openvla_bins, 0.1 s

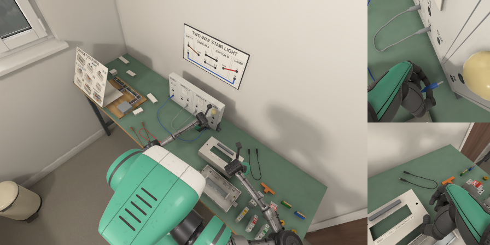R 281 227 1046, -20 12 97, 96 24 16, 14, tips 18 27 107, 17 68 108, 6 44 74, -10 40 66, -21 39 59. L 161 42 1334, 59 49 64, 65 18 -74, 1, tips 18 -34 106, 19 -55 108, 6 -45 63, -10 -43 56, -22 -42 51. Base. Camera 1146, 2 -59 -80

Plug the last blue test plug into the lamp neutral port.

128 128 128 128 128 128 37 128 128 128 128 128 128 128 128 128 128 128 128 128 128 128 128 129 128 128 128 128 0 128 128 128 128 128 128 128 128 128 128 128 128 128 128 128 128 128 128
